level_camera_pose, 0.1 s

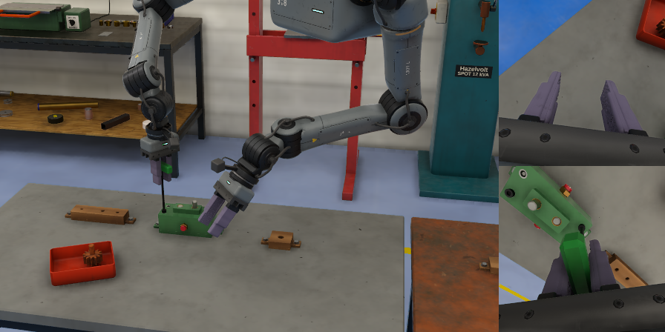R -242 806 1713, 0 100 0, -74 0 -68, 22. L -95 789 1420, -57 77 -27, -42 0 91, 52. Base. Camera 971, 0 41 91, 100 0 0
R439701678500600500426500432022 L476697605443577473458500591052 B500500500

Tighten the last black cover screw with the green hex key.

R439702678500600500433500426000
